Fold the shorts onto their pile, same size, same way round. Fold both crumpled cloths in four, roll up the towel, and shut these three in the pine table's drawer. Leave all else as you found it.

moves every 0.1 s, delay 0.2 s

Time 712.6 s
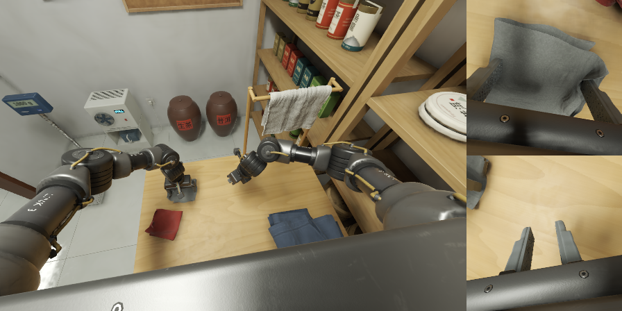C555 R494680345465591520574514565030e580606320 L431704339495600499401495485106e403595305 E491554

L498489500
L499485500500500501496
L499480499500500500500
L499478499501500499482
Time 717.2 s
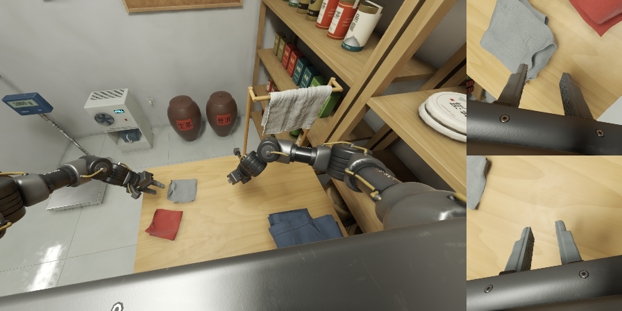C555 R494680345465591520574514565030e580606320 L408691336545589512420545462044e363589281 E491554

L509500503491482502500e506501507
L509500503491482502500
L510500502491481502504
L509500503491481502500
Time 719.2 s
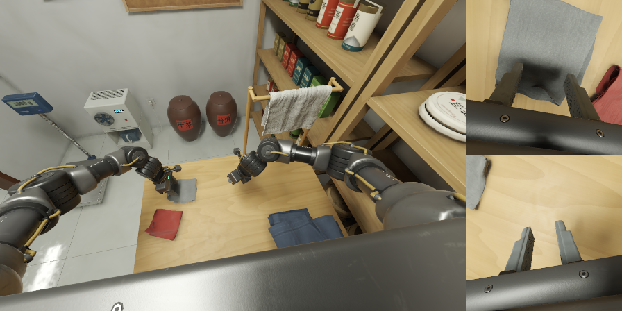C555 R494680345465591520574514565030e580606320 L425697340521598504515501401056e382600291 E491554

L500513501
hold
L500502500
hold
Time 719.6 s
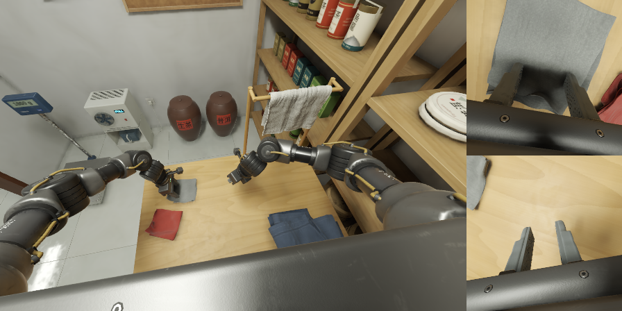C555 R494680345465591520574514565030e580606320 L425703340521598503517500401056e385603291 E491554

hold
hold
L500501500
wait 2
L500501499
hold
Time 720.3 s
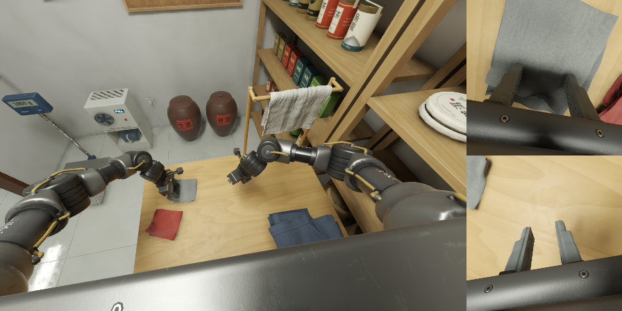C555 R494680345465591520574514565030e580606320 L425704340521598504517500401056e386603291 E491554

L500501500
L500501500
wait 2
L498500500
L495500500
L490501501
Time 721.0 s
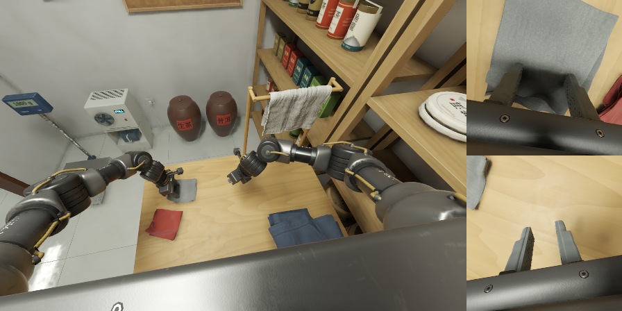C555 R494680345465591520574514565030e580606320 L425704340521598504517500401056e386603291 E491554

L485501501
L480500502
L477500501
L475501502
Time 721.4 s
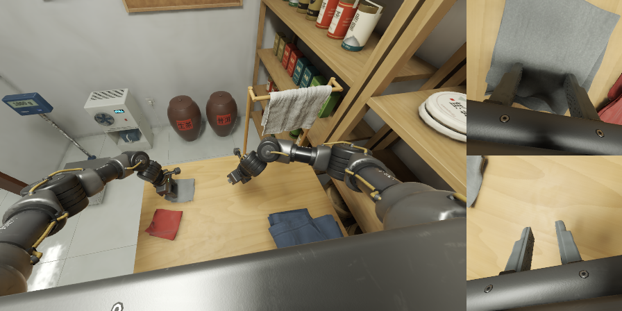C555 R494680345465591520574514565030e580606320 L421704340521598504517500401056e385603291 E491554

L476501502
L476500502
L476500502
L478501502
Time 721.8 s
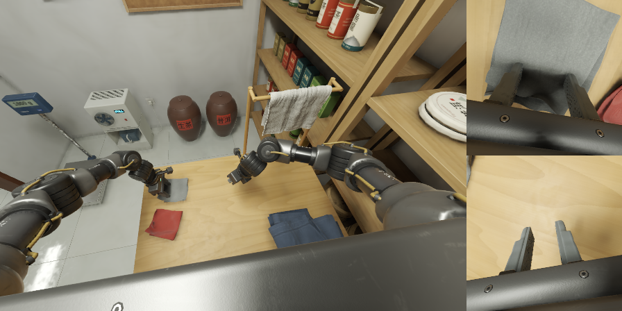C555 R494680345465591520574514565030e580606320 L412704341521598504517500401056e382602290 E491554

L482501502
L486501501
L490500500
hold
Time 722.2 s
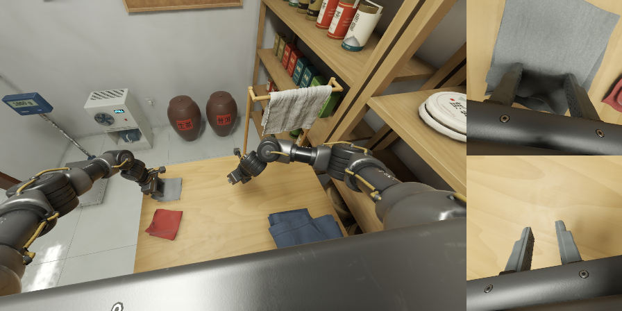C555 R494680345465591520574514565030e580606320 L404704341521598504517500401056e381600290 E491554

L498501500
L500501500
hold
hold
L500496500
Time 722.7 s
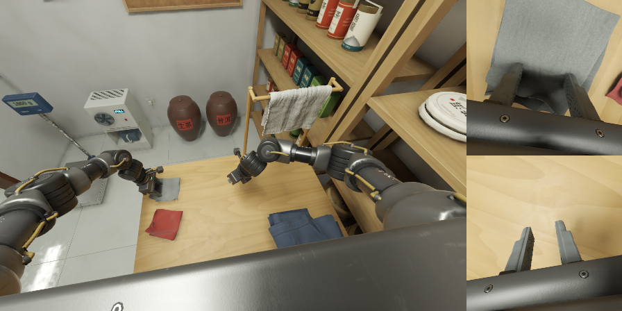C555 R494680345465591520574514565030e580606320 L402704341521598504517500401056e380600290 E491554

L500490500
L500481500
L501475500
L501470500501500499500
